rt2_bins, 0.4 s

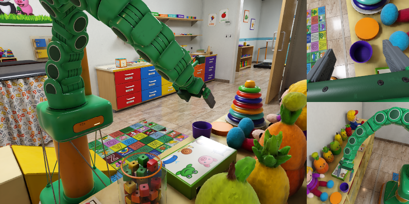R 626 265 949, 0 71 -70, 100 -1 0, 94. Camera 990 -323 1174, -68 66 -32, 70 71 -2

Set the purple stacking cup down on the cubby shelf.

1 128 128 128 128 128 128 1
